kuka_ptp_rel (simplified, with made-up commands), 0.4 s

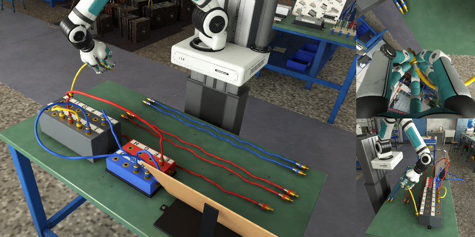R joints 34 32 107 -28 73 64, 343 -318 242, -62 -12 -77, 16 -99 3, 14, tips 0 -21 143, 14 -5 145, 7 9 145, -8 10 144, -15 -6 146. Torso joints 796. Base. Camera 1144 564 798, -69 -44 -57, -57 82 6

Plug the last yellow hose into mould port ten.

PTP_REL {A1 -5.33, A2 -0.42, A3 -6.79, A4 1.78, A5 -0.59, A6 37.66}
GRIP(0.3)
SET_thumb({thumb_x 0.0, thumb_y 2.0, thumb_z -0.7})
SET_index({index_x -1.9, index_y 0.0, index_z 0.3})
SET_middle({middle_x 0.2, middle_y -2.0, middle_z 0.3})
SET_ring({ring_x 1.2, ring_y -1.8, ring_z -0.9})
SET_little({little_x 1.1, little_y 0.5, little_z -0.3})
